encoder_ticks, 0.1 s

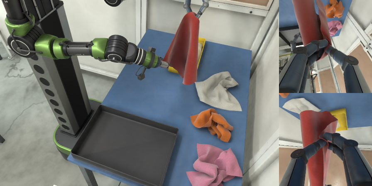R joints -11 -13 111 18 -33 -144, 510 -30 270, 33 70 -63, -94 31 -14, 0, tips 0 -6 145, 12 4 147, -12 4 146. L joints -2 10 121 24 -71 -167, 589 93 435, 24 -52 -82, 96 -2 29, 0, tips 0 5 146, 12 -3 146, -12 -5 148. Torso joints 825. Base. Camera 678 -722 892, -24 61 -75, 93 37 0
1925,1896,3312,2257,1675,413,0,0,-6,145,12,4,147,-12,4,146,2029,2161,3422,2323,1241,144,0,0,5,146,12,-3,146,-12,-5,148,825,0,0,2048

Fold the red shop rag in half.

1932,1895,3338,2203,1645,396,0,0,16,133,12,-14,137,-12,-11,137,2028,2132,3438,2280,1262,161,0,0,-19,131,12,13,138,-12,16,136,825,0,0,2048
